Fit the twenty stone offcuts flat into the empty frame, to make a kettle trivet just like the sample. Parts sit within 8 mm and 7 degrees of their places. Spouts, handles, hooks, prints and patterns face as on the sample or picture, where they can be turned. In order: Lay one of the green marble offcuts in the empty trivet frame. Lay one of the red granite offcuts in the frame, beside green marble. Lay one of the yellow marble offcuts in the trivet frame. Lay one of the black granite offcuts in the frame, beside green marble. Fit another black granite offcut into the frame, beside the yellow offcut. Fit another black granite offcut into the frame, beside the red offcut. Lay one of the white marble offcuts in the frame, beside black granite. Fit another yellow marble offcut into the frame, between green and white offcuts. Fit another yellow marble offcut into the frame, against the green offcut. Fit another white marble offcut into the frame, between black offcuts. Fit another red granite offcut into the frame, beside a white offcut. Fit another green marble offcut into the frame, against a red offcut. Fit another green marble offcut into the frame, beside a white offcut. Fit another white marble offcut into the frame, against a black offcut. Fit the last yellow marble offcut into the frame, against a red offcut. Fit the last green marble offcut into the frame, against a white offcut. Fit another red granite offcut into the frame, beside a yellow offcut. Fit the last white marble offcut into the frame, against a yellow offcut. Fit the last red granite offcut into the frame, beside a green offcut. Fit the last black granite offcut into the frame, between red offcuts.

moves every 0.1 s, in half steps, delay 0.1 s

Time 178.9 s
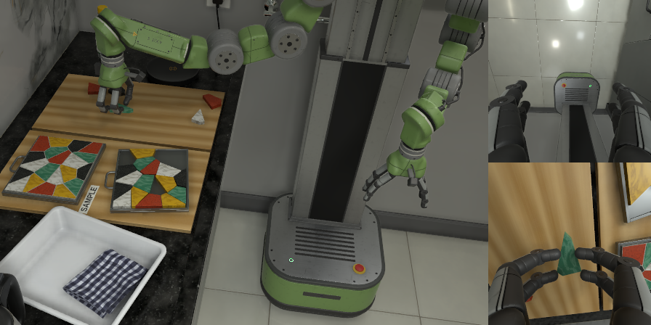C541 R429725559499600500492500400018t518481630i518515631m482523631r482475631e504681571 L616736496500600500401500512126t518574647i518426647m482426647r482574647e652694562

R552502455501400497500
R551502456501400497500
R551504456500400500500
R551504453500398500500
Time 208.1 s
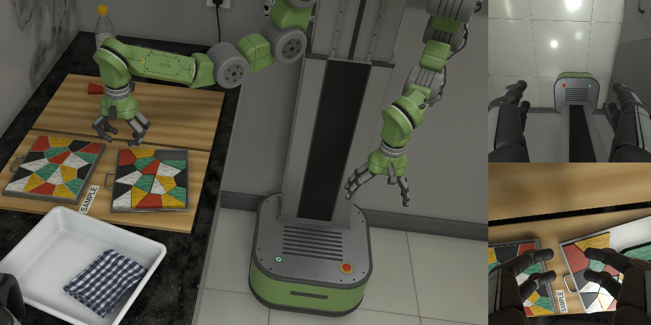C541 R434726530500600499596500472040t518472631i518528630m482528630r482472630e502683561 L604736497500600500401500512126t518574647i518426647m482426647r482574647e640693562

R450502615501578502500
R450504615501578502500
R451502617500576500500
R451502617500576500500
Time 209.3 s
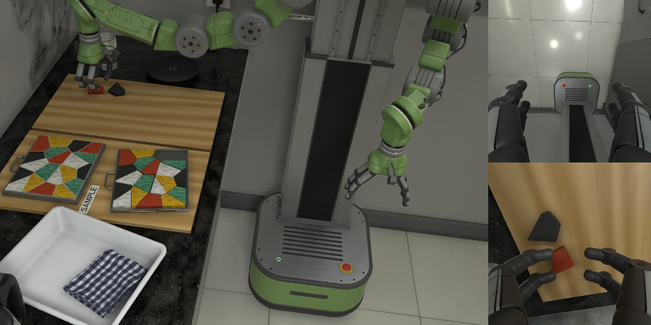C541 R403730601501600499463500407040t518472631i518528630m482528630r482472630e478677590 L604736497500600500401500512126t518574647i518426647m482426647r482574647e640693562

R493510520501514502500
R498506508
R501502502
hold
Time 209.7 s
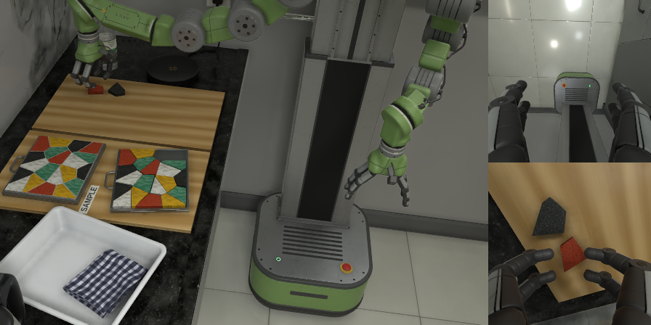C541 R401732605500600500454500411040t518472631i518528630m482528630r482472630e477676592 L604736497500600500401500512126t518574647i518426647m482426647r482574647e640693562

hold
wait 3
R502498499
hold
hold
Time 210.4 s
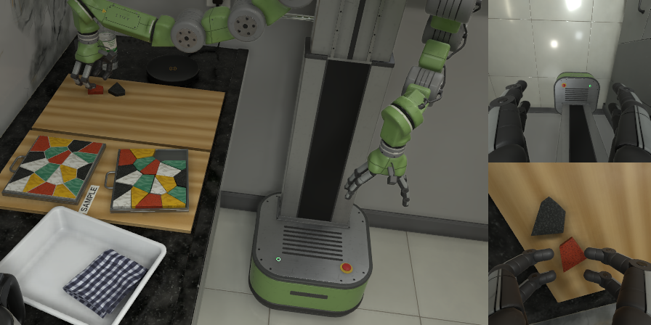C541 R401732605500600500455500411040t518472631i518528630m482528630r482472630e477676592 L604736497500600500401500512126t518574647i518426647m482426647r482574647e640693562

hold
R500506500
R498512501
R500518500
R500518500
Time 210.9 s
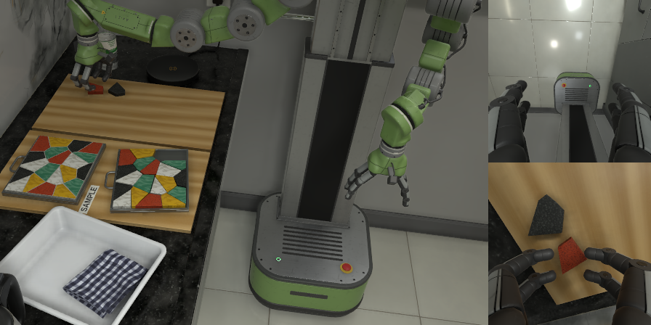C541 R400734605500600500455500411040t518472631i518528630m482528630r482472630e477676591 L604736497500600500401500512126t518574647i518426647m482426647r482574647e640693562

R503516501
R503512501t500505500i500497500m500497500r500503500
R503506501t500507500i500495500m500495500r500505500
hold
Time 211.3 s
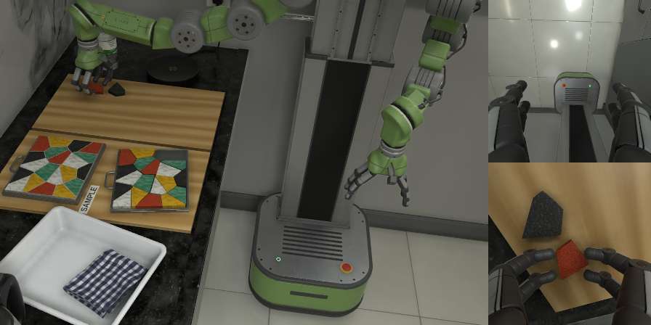C541 R400738604500600500455500411037t518474631i518527630m482527630r482473630e477676591 L604736497500600500401500512126t518574647i518426647m482426647r482574647e640693562

Ri500495500m500495500r500505500
Ri500495500m500495500r500505500
Rt500496500i500501500m500495500r500505500
Ri500501500m500501500r500505500
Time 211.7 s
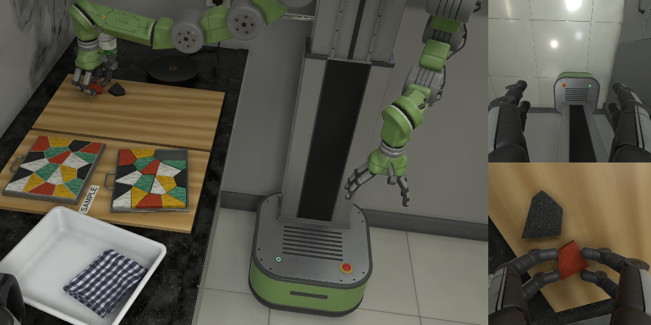C541 R400738604500600500455500411029t518478631i518523631m482522631r482478630e477677591 L604736497500600500401500512126t518574647i518426647m482426647r482574647e640693562

Rt500500499i500497499m500498499r500502499
Rt500504499i500493498m500495498r500504498
Rt500504499
Rt500503499
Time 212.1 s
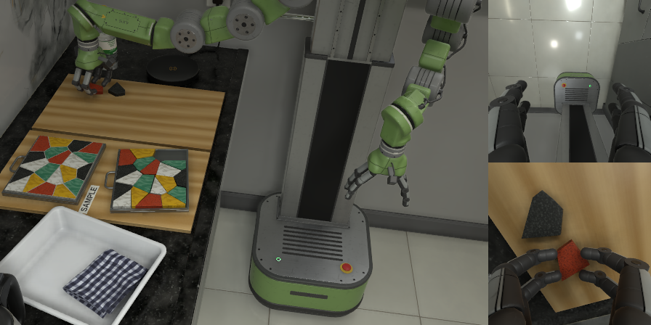C541 R400738604500600500455500411030t518476630i518522631m482521630r482480630e477677591 L604736497500600500401500512126t518574647i518426647m482426647r482574647e640693562

Rt500502499i500496498m500497498r500503498
R503498501
R503494501
R503488501m500497499r500503499
R501480502
R503476501i500495498
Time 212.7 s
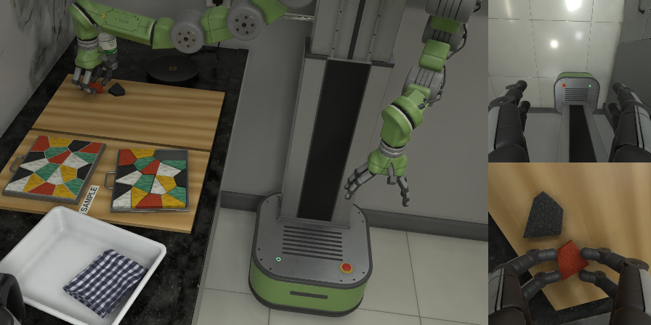C541 R400737604500600500455500411030t518476630i518522631m482521630r482479630e477676591 L604736497500600500401500512126t518574647i518426647m482426647r482574647e640693562

R509472492500496500500
R518472483500490500500
R529472470500484500500
R545478457500476500500t500503499r500504498
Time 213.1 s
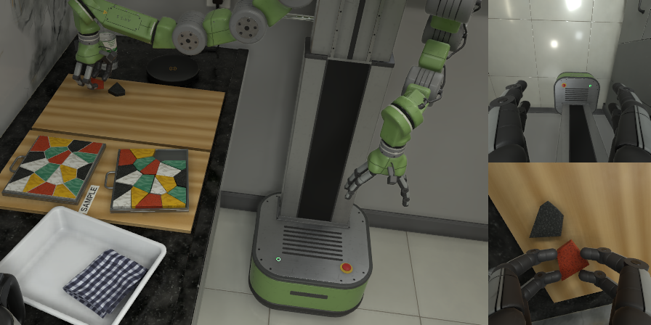C541 R402731602499600500459500409030t518476630i518522631m482521630r482479630e478677591 L604736497500600500401500512126t518574647i518426647m482426647r482574647e640693562

R558484440500466500500i500494498m500496498r500505498
R569488427500458500500
R577494416501452497500
R581498411501450497500
